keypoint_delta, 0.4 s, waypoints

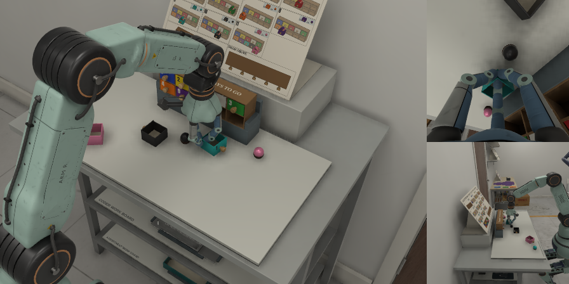R -3 891 921, 1 100 1, 48 -1 88, 1, tips 0 -8 147, 7 4 147, -8 4 147. Base. Camera 1732, 2 70 72, 100 -3 0

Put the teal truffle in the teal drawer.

R500495500502501504498501496t500508495i489494493m511494493 B500500500
